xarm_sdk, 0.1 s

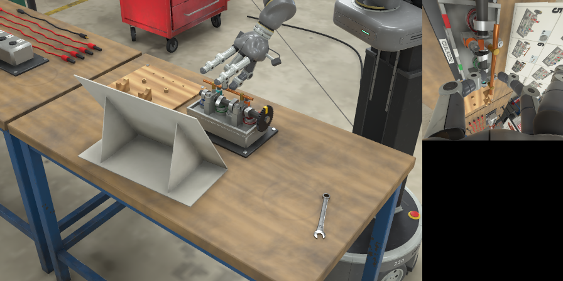R 556 -43 967, 57 -3 -82, 77 37 52, 22, tips 0 -24 176, 30 124 157, 0 21 177, -30 125 157. Base. Camera 1258 1239 1803, -36 -73 -58, -89 45 -1
arm.set_servo_cartesian([556.5, -43.0, 966.7, 147.6, 13.4, 107.1])
arm.set_gripper_position(121)
arm.move_thumb(0.0, -24.0, 175.6)
arm.move_index(30.3, 124.4, 157.2)
arm.move_middle(0.0, 20.9, 177.5)
arm.move_ring(-30.3, 124.5, 157.2)
base.move(0.0, 0.0, 0.0)

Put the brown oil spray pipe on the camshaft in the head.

arm.set_servo_cartesian([546.5, -51.4, 992.7, 147.6, 13.3, 107.1])
arm.set_gripper_position(276)
arm.move_thumb(0.0, -39.8, 175.6)
arm.move_index(30.3, 123.5, 157.7)
arm.move_middle(0.0, 37.8, 177.5)
arm.move_ring(-30.3, 124.1, 157.5)
